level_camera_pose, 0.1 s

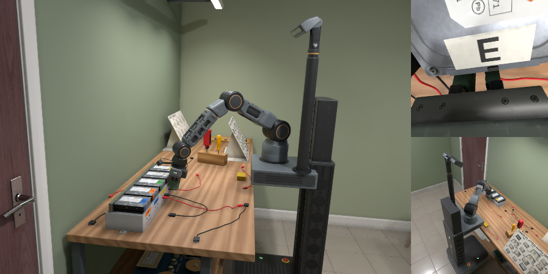R -133 546 1442, -17 99 2, 14 0 99, 17. Base. Camera 598, 1 20 98, 100 -3 0
R467637610483599502514500599017 B500500500

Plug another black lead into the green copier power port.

R468631610483599502512500599037
